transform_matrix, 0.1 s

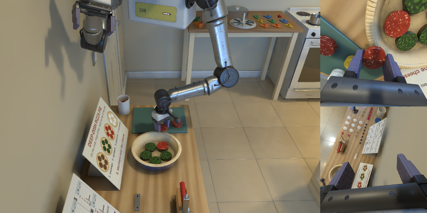R 609 22 727, 64 31 -70, 69 -63 35, 94. L 277 118 100, 0 0 -100, 88 -48 0, 46. Base. Camera 1296 525 1044, -74 -30 -60, -39 92 1
right matrix: 0.336 0.694 0.637 0.609 0.709 -0.631 0.315 0.022 0.620 0.346 -0.704 0.727; gripper: 0.094
left matrix: 0.480 0.878 -0.004 0.277 0.878 -0.480 -0.003 0.118 -0.005 -0.002 -1.000 0.100; gripper: 0.046
base: 0.000 0.000 0.000

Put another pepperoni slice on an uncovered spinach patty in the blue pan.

left matrix: 0.328 0.945 0.004 0.321 0.945 -0.328 0.000 0.106 0.002 0.004 -1.000 0.100; gripper: 0.045
